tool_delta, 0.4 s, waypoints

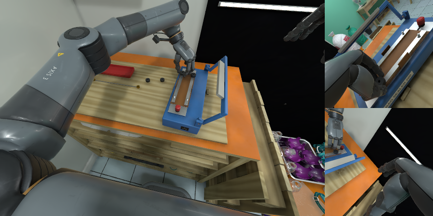R 389 161 330, 0 100 0, -7 0 100, 96, tips 17 -13 122, 29 106 123, 6 107 125, -18 107 121. L 99 372 503, 0 100 0, -81 0 59, 19, tips 17 -27 124, 25 -62 125, 6 -63 125, -13 -40 67. Base. Camera 481, 0 80 60, 100 0 0

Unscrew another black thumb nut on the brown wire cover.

R500500500500500501500t500500500i500500500m500500500r500500500 L500501500500500500481t503470490i499513495m500513494r500500496
